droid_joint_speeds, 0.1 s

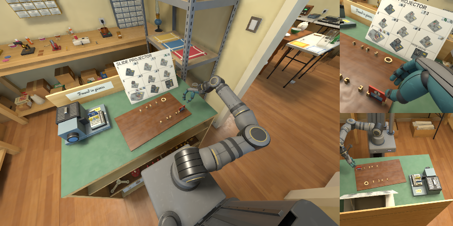R joints 108 83 96 97 -47 66 -13, 404 -239 104, -4 47 -88, 100 9 0, 18, tips 13 24 104, 20 55 106, 5 55 105. Torso joints 534. Base. Camera 4 120 640, 53 -31 -79, -51 -86 0

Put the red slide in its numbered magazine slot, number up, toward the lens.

[0.12, 0.09, -0.14, 0.30, -0.11, -0.22, 0.03, 0.77, 0.000, 0.000, 0.000, 0.000, 0.000, 0.000, 0.000, 0.000, 0.000, 0.000, 0.000, 0.000, 0.00]
